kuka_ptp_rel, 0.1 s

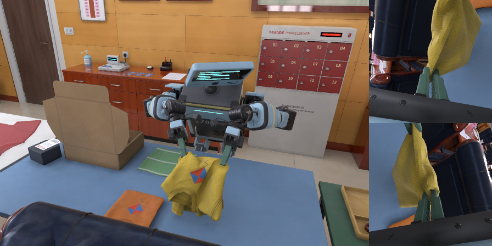R joints 135 4 -74 51 70 -57 -50, 777 42 1025, 69 42 -59, 65 0 76, 5. L joints 139 31 -83 72 69 -64 -47, 776 192 1021, 76 -14 -64, -65 -3 -76, 7. Torso joints 256. Base. Camera 1581 301 1536, -87 -28 -41, -31 95 1

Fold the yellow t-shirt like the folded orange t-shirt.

R: PTP_REL {A1 -0.79, A2 0.90, A3 -0.22, A4 2.22, A5 -0.19, A6 -0.59, A7 1.66}
R: GRIP(0.0)
L: PTP_REL {A1 -0.06, A2 0.78, A3 -1.09, A4 1.65, A5 0.50, A6 -0.03, A7 1.13}
L: GRIP(7.7)
